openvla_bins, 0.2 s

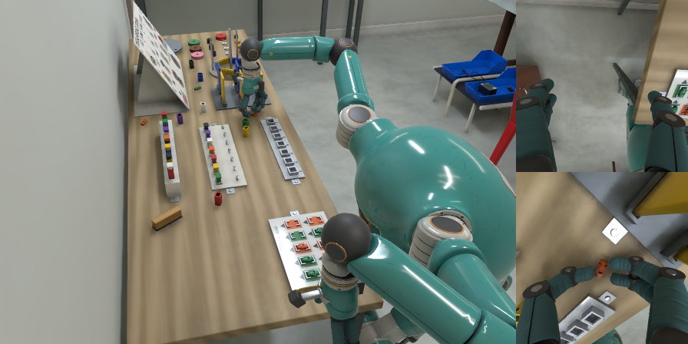R -18 -205 1618, 1 78 63, 56 -53 64, 19, tips 0 -18 130, 12 17 131, -12 18 131. L 131 281 819, 1 79 61, -20 -60 78, 126, tips 0 75 145, 12 -74 147, -12 -74 147. Base. Camera 1640, 0 -79 -61

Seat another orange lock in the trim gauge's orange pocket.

128 129 129 128 128 128 24 128 128 128 128 125 128 128 125 128 128 128 128 128 128 128 255 128 128 128 128 128 128 128 128 128 128 128 128
